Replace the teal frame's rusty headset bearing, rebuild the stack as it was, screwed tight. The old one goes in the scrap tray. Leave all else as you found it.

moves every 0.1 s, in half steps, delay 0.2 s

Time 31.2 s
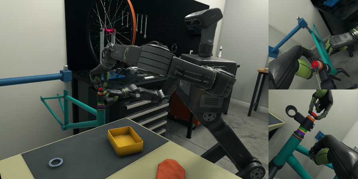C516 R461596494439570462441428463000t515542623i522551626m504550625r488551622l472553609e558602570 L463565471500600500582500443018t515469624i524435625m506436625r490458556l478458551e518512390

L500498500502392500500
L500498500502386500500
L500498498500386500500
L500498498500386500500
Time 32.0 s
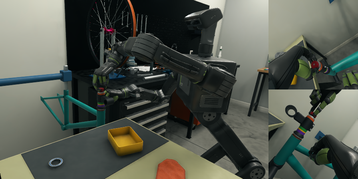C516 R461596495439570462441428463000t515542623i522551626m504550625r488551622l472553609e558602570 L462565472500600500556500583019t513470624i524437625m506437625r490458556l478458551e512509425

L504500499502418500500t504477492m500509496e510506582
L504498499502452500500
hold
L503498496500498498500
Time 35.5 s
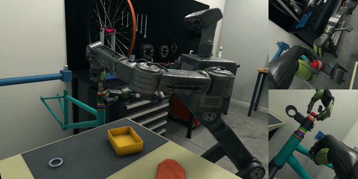C516 R461596494439570462441428463000t515542623i522551625m504550625r488551622l472553609e558602570 L462564471501600500492500400032t514477624i524430625m506430625r490460566l479461559e511530399

Ri499497500 L502498500500588502500
Rt501502500i499497499 L502498498498562502500
L502498498498530502500
L503496496
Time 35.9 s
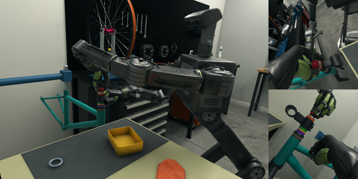C516 R461596495439570462441428463000t515542623i522551626m504550625r488551622l472553609e558602570 L462565472500600501435501424032t514477624i524430625m506430625r490460566l479461559e507528422

Ri499497499
L503498496498500500500
hold
hold
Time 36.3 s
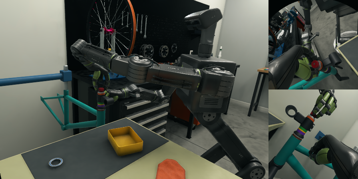C516 R461596494439570462441428463000t515542624i521552626m504550625r488551622l472553609e558602570 L462565471500600500432500427032t514477624i524430625m506430625r490460566l479461559e508528424

Ri500497499
Lt501491500i500504500m500505500
hold
Lt500496500i500504500m500505500
Rt500502499 Li500501500m500505500
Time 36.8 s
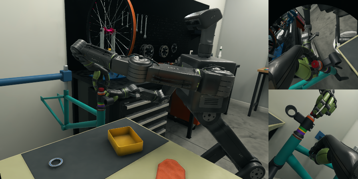C516 R461596495439570462441428463000t515542624i521552626m504550625r488551622l472553609e558602570 L462565471500600500432500427026t515473624i524432625m506432625r490460566l479461559e508528425

L502498498500484502500t500497499m500502499
L503498496500458502500t501488497i499505499m500505498r500500498l500500498e503508424
L503498494502432500500t502480493i498509497m500508496r500500497
L505498497502410500500t503479493i498511497m500510496l501500497
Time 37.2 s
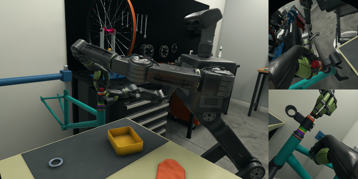C516 R461596495439570462441428463000t514542623i522552626m504550625r488551622l472553609e558602570 L462565472499600499438499421022t515471624i524433625m506435625r490460566l479461559e508529417

L504498499502398500500i498512497r500500497e528500387
L504498499504396501500m499510496r500500497l501499498
L504498499504400501500l500500498e533460426
L504498501502406500500r500500497l500500498
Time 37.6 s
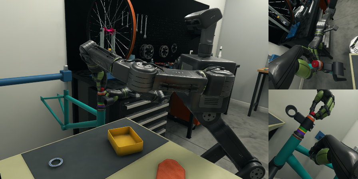C516 R461596494439570462441428463000t514542623i522552626m504550625r488551622l472553609e558602570 L462565471500600499500499400019t514468623i524434625m507436625r490460562l479461556e512528395

L504498501502412500500
L502498500502414500500r500499497l500499498
L502498500502414500500
L502500500502412500500e496470526
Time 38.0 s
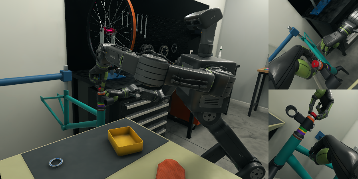C516 R461596494439570462441428463000t514542623i522552626m504550625r488551622l472553609e558602570 L462565471500600499563500422018t514469624i524434625m506436625r490460559l479460554e517517388

L502500502502402500500m500508497r500499498l500499498e484488544
L502498502502392500500
L500500502500388500500
L500500502500386500500r499498499e481476602
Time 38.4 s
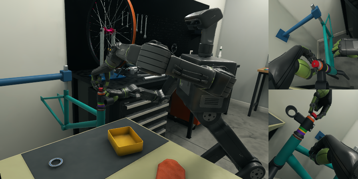C516 R461595494439570462441428463000t514542623i522552626m504550625r488551622l472553609e558602570 L463565471500600500598500480018t514469624i524434625m506437624r490459557l478459552e515512396

L500500502500386500500e488476609
L498500500500386500500
L498498500500386500500t506479493
L498498500502388500500
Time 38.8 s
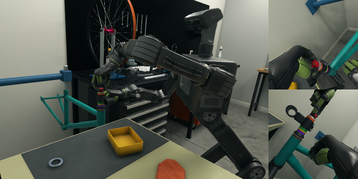C516 R461596494439570462441428463000t514542623i522552626m504550625r488551622l472553609e558602570 L463564472500600500581500558018t512469624i523435625m506437624r490457556l478459551e512508418

L500500498502396500500e499526595
Rt501502499 L500500498500410498500t508478493i499509497e514506589
L500500498500444498500
hold
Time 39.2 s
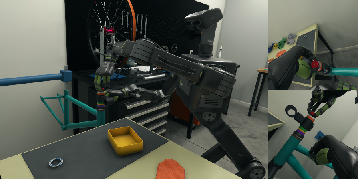C516 R461596495439570462441428463000t514542623i522552626m504550625r488551622l472553609e558602570 L463565472499600500516500599018t512469624i523436625m505437624r490457556l478459551e512512438

L501500496502496500500
hold
hold
Lt507483495i498508498m500506498
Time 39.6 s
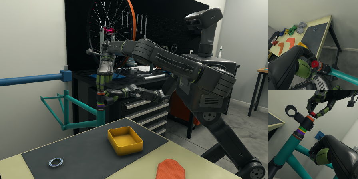C516 R461596495439570462441428463000t515542623i522551626m504550625r488551622l472553609e558602570 L463564472499600499500501600018t513469624i524435625m505437625r490457556l478459551e513512440

Lt503494498i499503499m500502499
L499498496t500501500i500499500m500499500e503494505
Lt500503500i500497500m500497500
Lt500504500i500495500m500495500
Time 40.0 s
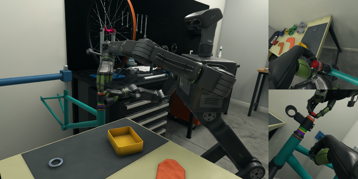C516 R461596495439570462441428463000t515542623i522551626m504550625r488551622l472553609e558602570 L463564472499600499500501600020t512471624i524435625m505436625r490457556l478459551e513512441

Li500497500
Lt501502500
hold
L504498499500502500500t502502500m500499500r500502504l500500503
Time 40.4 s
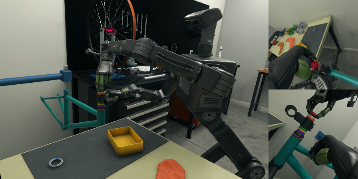C516 R461596494439570462441428463000t515542623i522551626m504550625r488551622l472553609e558602570 L462564472499600500500500600029t512475624i524431625m505432625r490457556l478459551e513511441

Rt501503500i499496499 L504500499500524500500i500499500m501499500r500501504l500501503e493502477
L502500498500554500500r500502507l501502506e487504448
L503498496500582500500t501501500m501499500l501501504
Rt501502499i500497499 L503496496500600500500r500500504l500500503e502470413
L503496496498610500500r500500502l500500502
